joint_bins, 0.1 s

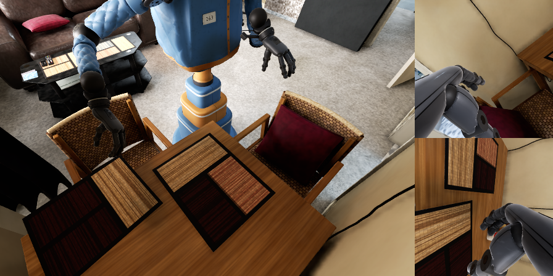R joints -47 46 46 111 51 -42 -56, 300 -658 190, 22 -68 -70, 86 47 -19, 62, tips 17 7 124, 27 86 125, 6 86 125, -16 86 121. L joints 20 6 -44 128 -20 -98 38, 438 50 256, 26 0 -97, -97 0 -26, 96, tips 17 13 122, 29 -106 123, 6 -107 125, -18 -107 121. Torso joints 435. Camera 842 -641 757, -49 38 -79, 63 77 -1

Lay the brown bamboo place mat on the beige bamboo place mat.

126 120 126 134 118 129 118 166 128 128 128 128 128 128 128 128 128 128 128 128 128 128 128 128 128 128 128 255 128 128 128 128 128 128 128 128 128 128 128 128 128
